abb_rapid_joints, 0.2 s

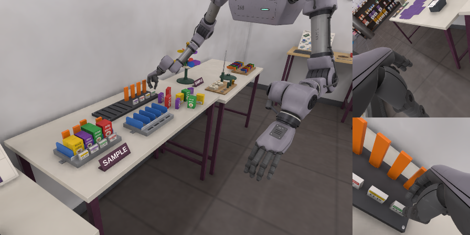R joints -35 38 75 -11 -38 104, 176 -637 77, 0 0 -100, 30 -95 0, 16, tips 15 31 125, 22 62 125, 5 62 125, -11 40 66, -27 38 59. L joints 0 21 100 19 -62 4, 487 386 220, 0 0 -100, -100 0 0, 96, tips 15 12 123, 26 -105 124, 5 -106 125, -16 -106 122, -40 -102 103. Torso joints 740. Base. Camera 1047 624 660, -58 -66 -47, -77 64 4
T_ROB_R: MoveAbsJ [-34.5,37.7,75.0,-10.9,-38.3,104.0], vmax, fine, tool0;
T_ROB_R: g_MoveTo 16.3;
T_ROB_R: Set_thumb [14.7,31.1,124.6];
T_ROB_R: Set_index [21.8,62.3,125.4];
T_ROB_R: Set_middle [5.0,62.5,125.3];
T_ROB_R: Set_ring [-11.3,40.0,65.7];
T_ROB_R: Set_little [-27.1,38.0,59.0];
T_ROB_L: MoveAbsJ [-0.1,21.1,99.8,19.0,-62.1,4.0], vmax, fine, tool0;
T_ROB_L: g_MoveTo 96.0;
T_ROB_L: Set_thumb [15.0,12.0,123.1];
T_ROB_L: Set_index [25.9,-105.4,124.4];
T_ROB_L: Set_middle [5.0,-106.2,125.3];
T_ROB_L: Set_ring [-16.1,-106.3,121.7];
T_ROB_L: Set_little [-39.7,-102.0,103.2];
Set_torso [739.9];
Set_base [0.0,0.0,0.0];

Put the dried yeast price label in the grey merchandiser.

T_ROB_R: MoveAbsJ [-33.9,37.2,74.3,-11.2,-38.1,103.7], vmax, fine, tool0;
T_ROB_R: g_MoveTo 18.2;
T_ROB_R: Set_thumb [14.6,30.8,124.3];
T_ROB_R: Set_index [21.8,63.8,125.4];
T_ROB_R: Set_middle [5.0,63.2,125.1];
T_ROB_R: Set_ring [-11.6,40.1,65.2];
T_ROB_R: Set_little [-27.4,38.0,59.1];
Set_base [0.1,-0.1,0.0];
